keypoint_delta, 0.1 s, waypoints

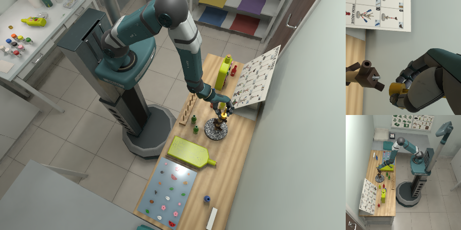R 212 871 381, 21 80 -56, 96 -7 26, 21, tips 15 28 124, 21 64 126, 4 65 125. Base. Camera 1163, -5 91 40, 100 6 0

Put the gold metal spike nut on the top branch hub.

R506501514509502506481507500t501511497i499492498m500496499 B500500500
